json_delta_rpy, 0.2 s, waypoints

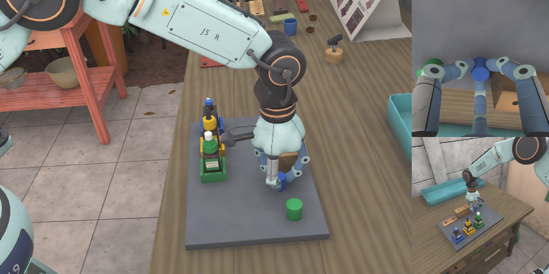R 527 248 863, 0 0 -100, 8 100 0, 20, tips 0 -18 146, 16 9 146, -16 9 147. Camera 624 -333 1423, -30 74 -60, 95 28 -12

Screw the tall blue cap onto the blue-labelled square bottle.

{"arm": {"position": {"x": 0.0, "y": 0.0, "z": 22.0}, "rotation": {"roll": 0.0, "pitch": 0.0, "yaw": 5.0}, "grip": 0.04, "thumb": {"thumb_x": 0.0, "thumb_y": 9.9, "thumb_z": -4.2}, "index": {"index_x": -12.5, "index_y": -6.3, "index_z": -6.4}, "middle": {"middle_x": 13.7, "middle_y": -8.2, "middle_z": -7.2}}}
